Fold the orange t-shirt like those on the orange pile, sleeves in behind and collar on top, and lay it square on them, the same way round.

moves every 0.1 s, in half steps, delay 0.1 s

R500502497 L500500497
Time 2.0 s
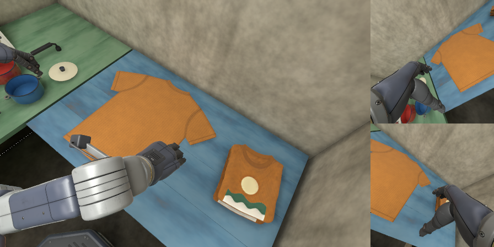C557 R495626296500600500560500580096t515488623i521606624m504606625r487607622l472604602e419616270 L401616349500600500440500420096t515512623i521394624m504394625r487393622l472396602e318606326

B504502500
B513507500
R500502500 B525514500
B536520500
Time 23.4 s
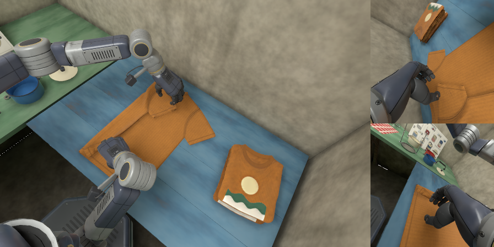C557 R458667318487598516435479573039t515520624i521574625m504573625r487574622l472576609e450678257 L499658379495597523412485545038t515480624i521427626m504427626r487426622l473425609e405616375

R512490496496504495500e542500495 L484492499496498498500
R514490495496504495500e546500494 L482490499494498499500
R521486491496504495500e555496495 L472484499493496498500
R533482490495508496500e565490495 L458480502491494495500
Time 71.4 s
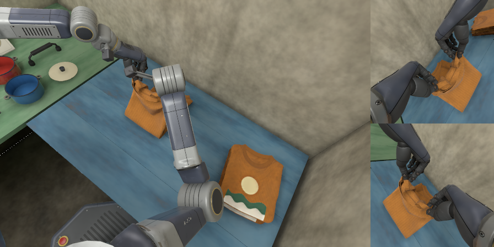C557 R497642369490599504517498598001t515537625i521553626m503552626r487548621l473549610e524634280 L473642387506599491410502456000t516461625i522448626m505450625r488453622l472451609e368588372

hold
hold
hold
R506504508 L506504508
R514506517498500501500 L512508516498500501500
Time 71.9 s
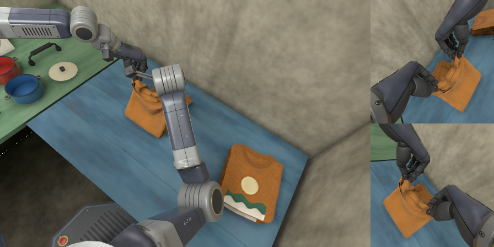C557 R497642369490599504517498598001t515537625i521553626m503552626r487548621l473549610e524634280 L473642387506599492410502456000t516461625i522448626m505450625r488453622l472451609e368588372

R518510524497500502500 L517512522497500502500
R520514525497500502500 L520514525
R521516527497500502500 L521516530498500501500
R522516528 L521518530497500502500
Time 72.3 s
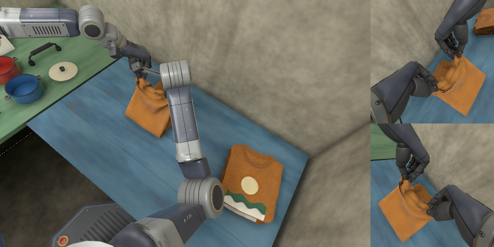C557 R501644374489599502517500599001t515537625i521553626m503552626r487548621l473549610e524632282 L477644392505599490410500456000t516461625i522448626m505450625r488453622l472451609e373590374

R523520530498500501500 L523520530e539508511
R523524530497500502500 L523524530497500502500e537508509
R525528532497502502500 L522528531
R525532532497500502500 L522532531498500501500
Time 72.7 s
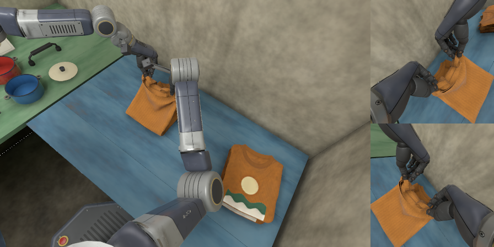C557 R506648381487599500517503598001t515537625i521553626m503552626r487548621l473549610e524629285 L482648399503599487410497457000t516461625i522448626m505450625r488453622l472451609e380593376

R523536530497500502500 L522534531497500502500
R522538528 L522538528
R520540525500500503500 L521540527498498501500
R518540524498500504500 L517542525497498502500
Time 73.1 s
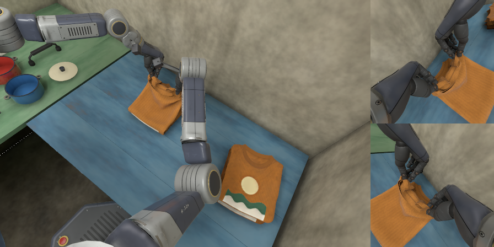C557 R511656388485599497517506598001t515537625i521553626m503552626r487548621l473549610e522627289 L487656406502599485410495457000t516461625i522448626m505450625r488453622l472451609e389598376

R516540521 L514542522498500504500
R515542519498500501500 L514540517498500504500e536516497
R512542516497500502500 L511540514e534514499
R510538513 L508540514498500501500
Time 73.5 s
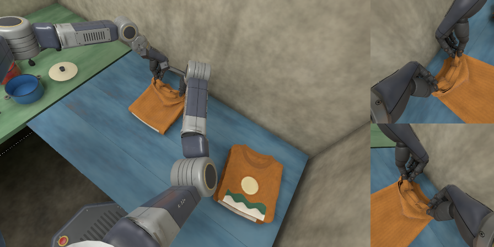C557 R515665393483598495517508598001t515537625i521553626m503552625r487548621l473549610e519625292 L490665411499598482410491456000t516461625i522448626m505450625r488453622l472451609e397603376

R509536511498500501500 L507538512498500501500
R509536508497500502500 L507534509498500501500
R505532506 L506530505498500501500
R504526505 L504528502498500501500
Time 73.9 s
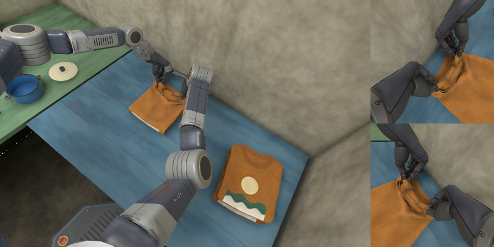C557 R517673396481598492516511598001t515537625i521553626m503552625r487548621l473549610e516623296 L492673414498598480411490457000t516461625i522448626m505450625r488453622l472451609e403607375

R501514502500502500500 L501516502
R502504499
hold
hold
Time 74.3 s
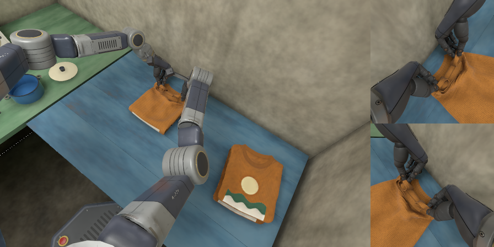C557 R518677397481598492517511598001t515537625i521553626m503552625r487548621l473549610e514622298 L493677415498598479411489457000t516461625i522448626m505450625r488453622l472451609e406609374

hold
hold
L499498498
R499500496
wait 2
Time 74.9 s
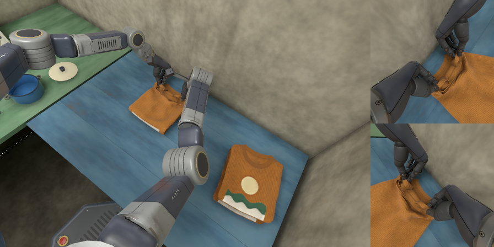C557 R517677396481598492517511598001t515537625i521553626m503552625r487548621l473549610e514622297 L493676415498598480411489457000t516461625i522448626m505450625r488453622l472451609e406609374

hold
Rl499500500 Lt503464481
Rt502526488i499489495m501498497r499507502l498506501 Lt502477489i498511495m499500498r499493501l498493501
R500500500t500499498i500510500m501514500r499518502l497520501 Lt500503498i499490500m499489500r499481501l498481502
Rt500481499i500521500m501519500r499527501l500528500 Lt499522500i499479500m499477501r499469501l499474501
Rt499474500i499524499m501523500r501520499l501522499 Lt499527500i500475499m500479501r500478500l501478499
Rm500515500r502509498 Lt499523501m500485501r501490498
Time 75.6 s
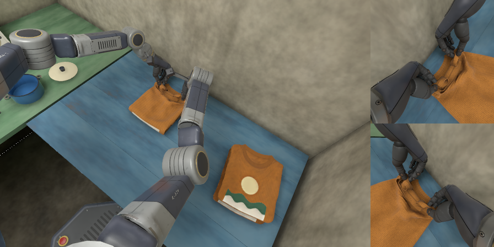C557 R518677397481598492517511598005t516539624i522558626m504560625r486559623l470561611e514622298 L493676415498598480411489457001t516460623i521444626m504444624r487441623l470439611e406609374

Rt500490500i500508499r501507499l501506499 Lt500510500i500491499m500490500r501495498l502492498
Rt500498500i500502500 Lt500502500i500498500m500494500
hold
Rt500501500i500499500 Lr500499500
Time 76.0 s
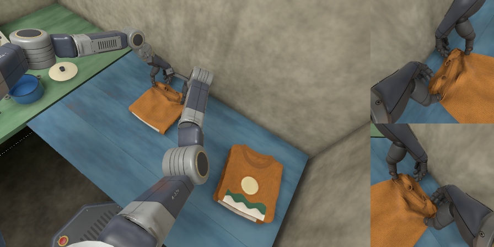C557 R518677397481598492517511598050t515514624i521579625m504578625r487577622l472580609e514622298 L493677415498598480411489457049t515485624i521421625m504422625r487422621l472420609e406609374

hold
L500500500
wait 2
R502500499
hold
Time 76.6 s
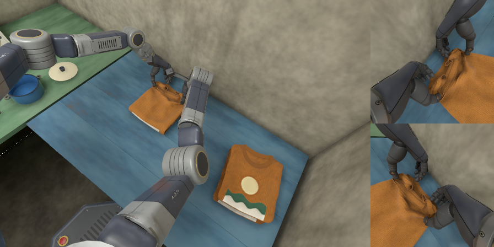C557 R518677397481598492517511598048t515515624i521578625m504578625r487578622l472580609e514622298 L493676415498598480411489457048t515485624i521422626m504421625r487421621l472419609e406609374

L500502500
hold
L502500499
R500500500
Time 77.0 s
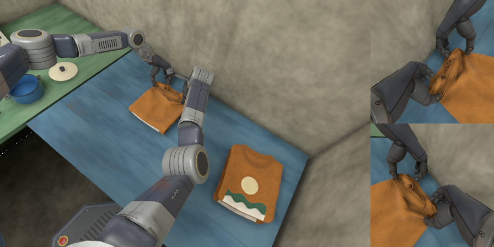C557 R518677397481598492517511598048t515515624i521578625m504578625r487578622l472580609e514621298 L493677415498598480411489457048t515485624i521422626m504421625r487421621l472419609e406609374

hold
hold
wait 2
L500500500
hold
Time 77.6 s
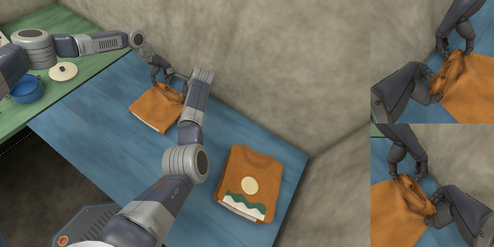C557 R518677397481598492517511598048t515515624i521578625m504578625r487578622l472580609e514621298 L493676415498598480411489457048t515485624i521422626m504421625r487421621l472419609e406609374

R502502499
hold
R499500498
hold
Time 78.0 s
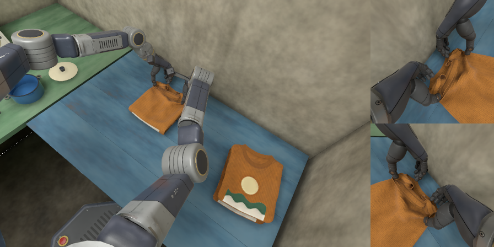C557 R518677397481598492517511598048t515515624i521578625m504578625r487578622l472580609e514621298 L493676416498598480411489457048t515485624i521422626m504421625r487421621l472419609e407609374

hold
R500500497503500498500t500502500r500494500l500494500 L500502497502500499500t500495500i500505500m500505500r500505500l500505500
R498498497505500496500t501511499i500495500m500497500 L499500496505500496500
R498500497506500495500t500504500i500497500r500497500l500498500 L498500497508500494500t500499500i500501500m500501500r500505500l500505500
R498500497509500493500t500508499i500495500r500498500l500498500 L499498498509500493500t500492499i500504499m500502500r500506500l500506500
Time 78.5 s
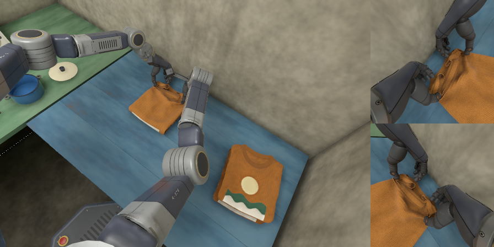C557 R518676397482598494517509598045t515518624i521577625m504578625r487574622l472576609e514622297 L493676415499598481410491457042t515482624i521425626m504425625r487424621l472423609e406610374

R499500498511500491500t501519495i500489498m500493498r500496500l500497500 L500498497509500493500t501483497i500509498m500504499
R499500498511500491500t500504500i500498500m500498500r500496500 L500498497511500491500t502476494i500513497m500507498e480498503
R499498498511500491500t500494501i500502500r500502500l500501500 L499500498511500491500t501483496m500506499r500503500l500503500
R498498497511500491500i500505501e511516481 L500500500513500490500t499513503i500493502m500498501r500496500l500496500
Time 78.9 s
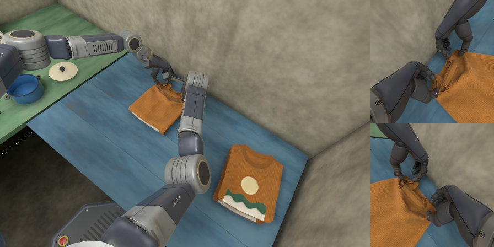C557 R518676398488599501518501598022t516533622i521568624m504572624r487570622l472573609e516627293 L494676415504599488410499456020t516467622i521434624m504429624r487430621l472428609e401610374

R497500500513500490500r500503500 L502500499513500490500
R497500500513500490500 L502498499513500490500i500491502
R497500500513500490500 L502500499514500492500
R500500500514500489500 L502500499515500491500
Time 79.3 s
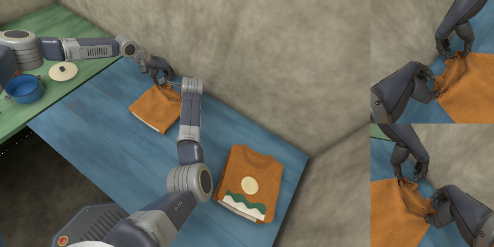C557 R518676398494599509518492598037t515521624i521573625m504573625r487574622l472575609e517631289 L494676416511599497410508456033t515476624i521428625m504428625r487427621l472425609e396611374

R500500500514500489500 L502500499514500489500
R500500503514500492500 L503500500513500490500
R502500506514500492500 L504500502513500490500
R502502506513500490500 L504502502513500490500
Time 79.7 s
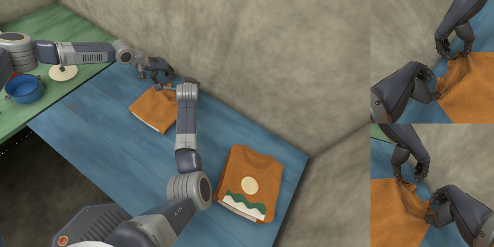C557 R518676399503598521516479596038t515521624i521573625m504573625r487574622l472575609e517635285 L495676417519598508412521458037t515479625i521427625m504427625r487426621l472424609e392613373

R503502508513500490500 L504502505513500490500
R505500509513500490500 L506500505513500490500e495506496
R505502509511500491500 L509500505511500491500
R506502511509498493500 L511500507509500493500
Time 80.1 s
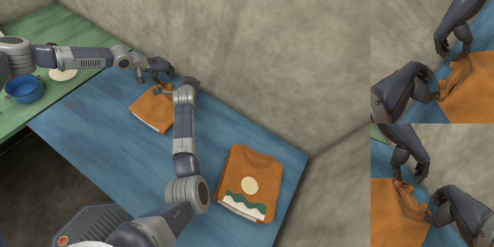C557 R519675402510595530514469594038t515521624i521573625m504573625r487574622l472575609e516637283 L496675419526595518414531461037t515479625i521427625m504427625r487426621l472424609e390615372

R511502517 L513502513
R514502522 L514504517
R514504522 L516504521
R512504519 L516504518
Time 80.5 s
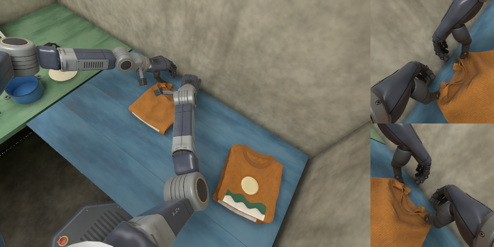C557 R522676406513593534513465593038t515521624i521573625m504573625r487574622l472575609e516636286 L499676422529593521415535462037t515479625i521427625m504427625r487426621l472424609e393616372

R507502509 L509502508e518498501
L501500502
hold
hold
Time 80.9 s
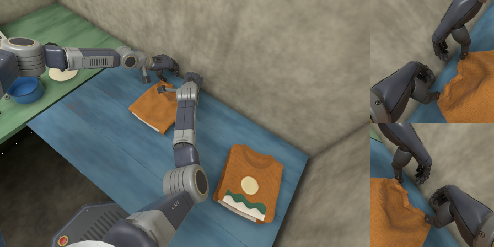C557 R524676409512593534513465593038t515521624i521573625m504573625r487574622l472575609e515633289 L502676425529593521415535462037t515479625i521427625m504427625r487426621l472424609e397616372

hold
hold
hold
L500500497
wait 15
R498480491t500496500i500503500m500503500r500503500l501504500 L496484495t500503500i500497500m500497500r500497500l500497500
R494462482500502500500 L495468494
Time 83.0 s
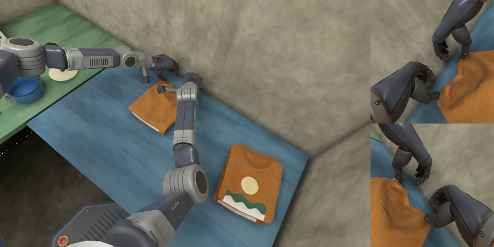C557 R524676409512593534513465593038t515521624i521573625m504573625r487574622l472575609e515633289 L502676425529593521415535462037t515479625i521427625m504427625r487426621l472424609e397616372

R492458476501504502500 L492462493m500497500
R491466472500506503500l500501500 L493466491
R489476466496512505500e508514481 L494476489497506502500
R488486459495520509500 L496484488494514505500
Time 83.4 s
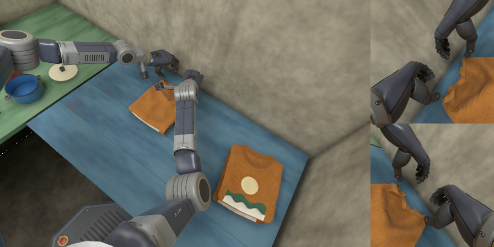C557 R522668404512593534515465592044t515517624i521576625m504576625r487577622l473579609e517636284 L500669423529593521415536462043t515482625i521424625m504424625r487423621l472422609e393611374

R488488451496524511500 L495488484492518506500
R488488446496526511500 L497488480492520506500
R487490441494528512500 L499490476492520506500
R485492438494530512500 L502492473492522506500e511498501
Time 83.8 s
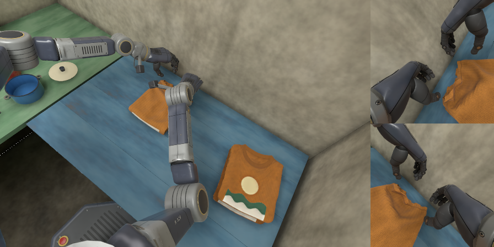C557 R520665394511595529534469589044t515517624i521576625m504576625r487577622l473579609e516641279 L499666420527595513409530471043t515482625i521424625m504424625r487423621l472421609e393612374

R482494438495530514500 L504492472492522506500
R481496439494530515500 L505490471492522506500
R477498444493530513500 L505494468491522507500
R473500452494530512500 L508496468491522507500
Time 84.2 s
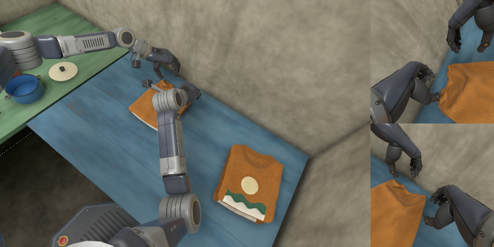C557 R516663380506597523556477580044t515517624i521576625m504576625r487577622l473579609e512647274 L500664414524597503404524485043t515482625i521424625m504424625r487423621l472421609e395612374

R471502459497532512500 L508498468492524506500
R472502461499534511500 L508498468492524506500
R471502462499532508500 L508500471495522509500
R473502465499532508500e486502505 L509500473499522511500
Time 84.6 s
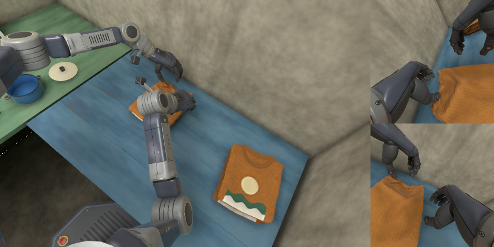C557 R510663371503598520576485564044t515517624i521576625m504576625r487577622l473579609e508650273 L502663407519598492402519501043t515482625i521424625m504424625r487423621l472421609e401611374

R474504467500532510500 L511500471502522509500
R475504468500530510500 L512502473502522509500
R475506471501528507500 L512504473502520509500
R480506475501528507500 L512504473502520509500
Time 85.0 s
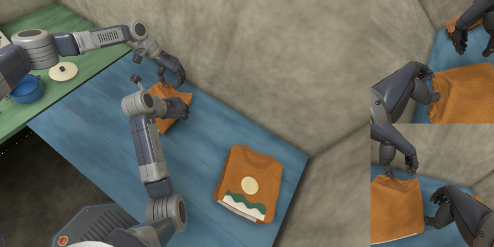C557 R504664363500598520589491544044t515517624i521576625m504576625r487577622l473579609e504651274 L504663401510599490402511518043t515482625i521424625m504424625r487423621l472421609e409609374

R482506476499526508500 L512504476503518508500
R481506479498526507500 L513504475503518508500
R482506481499524506500 L512506476503516508500
R486508483501520504500 L511506479501514507500
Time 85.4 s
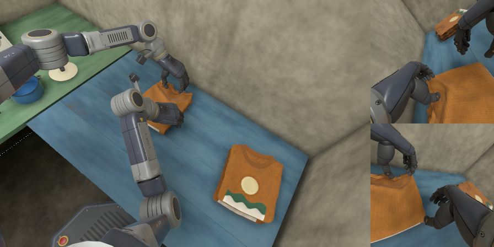C557 R500665359499598520597496524044t515517624i521576625m504576625r487577622l473579609e500651276 L506664396502600491405505532043t515482625i521424625m504424625r487423621l472421609e416607373

R489508486501518504500 L509504483502514506500
R489506489499516506500 L508504484501512504500
R494504492500510503500 L504502489
hold
